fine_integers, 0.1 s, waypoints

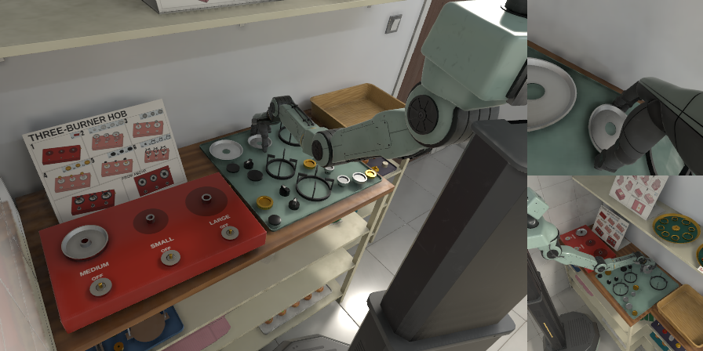R 818 125 23, 0 0 -100, 99 13 0, 97, tips 19 -2 149, 30 115 152, 8 113 150, -13 48 80. Base. Camera -385 467 909, 72 -23 -65, -22 -97 9
81807,12549,2268,20696,23614,13,9656,1942,-186,14871,3020,11480,15214,772,11279,14968,-1335,4813,8001,0,0,0

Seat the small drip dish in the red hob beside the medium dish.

81894,12586,2330,20612,23659,36,9293,1941,571,14968,3015,11938,15103,771,10967,14966,-1335,4813,7751,27,-1,9
